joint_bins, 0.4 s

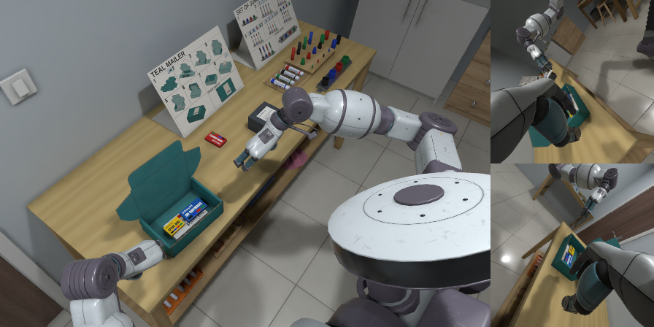R joints 59 65 -32 122 87 -64 -49, 617 -255 971, 34 -3 -94, 9 100 0, 52, tips 21 21 153, 30 94 154, 6 94 154. L joints 48 41 -8 123 79 -92 -59, 592 216 971, 35 -4 -94, 10 100 0, 30, tips 21 -33 153, 30 -83 154, 5 -83 154. Torso joints 453. Base. Camera 142 341 1920, 40 -47 -79, -74 -67 2

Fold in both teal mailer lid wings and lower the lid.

132 124 126 125 130 122 123 116 128 126 128 128 130 128 128 130 128 133 127 124 124 130 125 124 70 128 130 128 128 127 128 127 126 128 128 128 128 128
